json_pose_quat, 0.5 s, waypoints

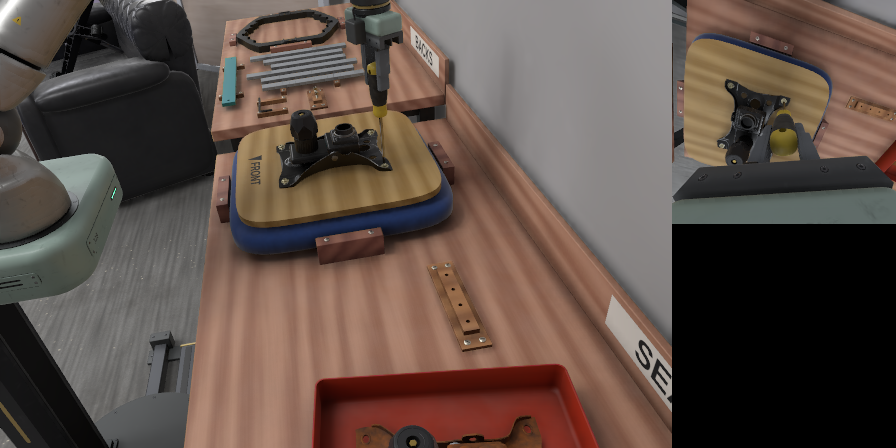R 646 158 261, 0 0 -100, 37 -93 0, 31. Base. Camera 492 -770 624, 4 81 -58, 99 -13 -11
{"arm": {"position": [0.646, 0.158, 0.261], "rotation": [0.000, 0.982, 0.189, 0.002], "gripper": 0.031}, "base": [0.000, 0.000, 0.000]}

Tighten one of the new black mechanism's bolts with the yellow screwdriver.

{"arm": {"position": [0.650, 0.156, 0.262], "rotation": [0.002, 0.725, 0.689, 0.000], "gripper": 0.021}}
